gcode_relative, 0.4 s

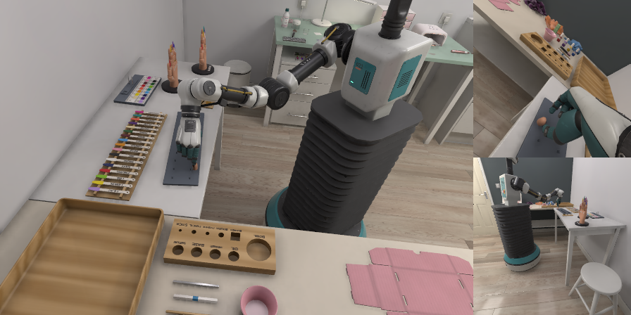R 684 -119 841, 0 0 -100, 50 87 0, 14, tips 15 26 125, 15 67 125, 6 44 74, -10 40 66, -22 39 60. Base. Camera 1004 558 1516, -44 -60 -66, -85 53 8

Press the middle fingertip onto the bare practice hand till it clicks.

G91 G1 X0.2 Y-0.7 Z-9.9 A0.1 B0.0 C0.5 S13.9
